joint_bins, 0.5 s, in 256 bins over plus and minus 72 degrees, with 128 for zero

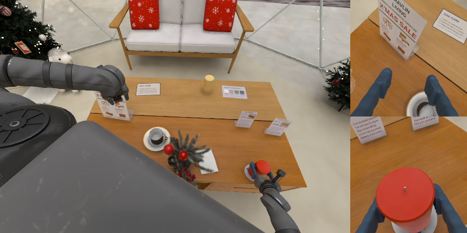R joints -5 29 -30 88 -3 -30 51, 506 -252 588, 76 11 -64, 14 -99 0, 70. L joints 74 96 -102 137 70 -97 140, 332 519 874, 24 44 -87, 85 -53 -3, 56. Camera 80 37 1414, 47 30 -83, 53 -85 0

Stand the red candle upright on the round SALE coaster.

128 127 128 126 127 130 128 227 128 128 128 128 128 128 128 115
